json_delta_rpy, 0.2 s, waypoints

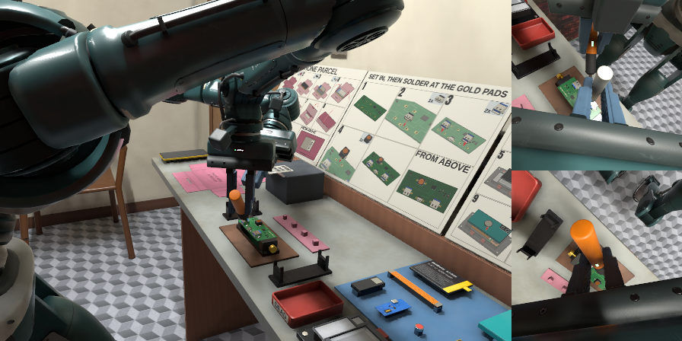R 342 -33 107, -4 -6 -100, -83 56 0, 18. L 395 38 127, -61 -52 -60, -66 75 3, 14. Base. Camera 94 -622 388, 40 86 -32, 91 -42 2

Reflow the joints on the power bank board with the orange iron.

{"right": {"position": {"x": 0.0, "y": -0.2, "z": 0.4}, "grip": 0.00}, "left": {"position": {"x": -0.6, "y": -0.2, "z": -1.9}, "grip": 0.00}, "base": {"forward": -0.1, "left": 0.0, "turn_left": 0.0}}
